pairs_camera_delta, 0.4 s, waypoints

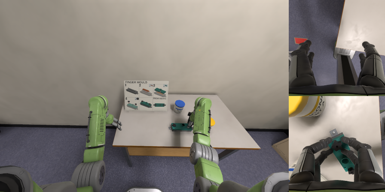R 378 237 787, 0 75 67, -44 60 -67, 22, tips 18 -19 147, 18 20 146, -18 19 146, -18 -19 147. L -244 227 679, 0 75 67, 99 -9 11, 126, tips 18 74 147, 18 -74 147, -18 -74 147, -18 74 147. Base. Camera 761, 0 -74 -67

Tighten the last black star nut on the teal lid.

R: position x=-1 y=+0 z=+0 rotation rx=+0.1 ry=-38.6 rz=-34.4 thumb thumb_x=+0 thumb_y=+0 thumb_z=+0 index index_x=+0 index_y=+1 index_z=+0 middle middle_x=+0 middle_y=+1 middle_z=+0 ring ring_x=+0 ring_y=+0 ring_z=+0 | L: position x=+0 y=+0 z=+0 rotation rx=+0.3 ry=+0.0 rz=+0.1 | base forward=+0 left=+0 turn_left=+0.0
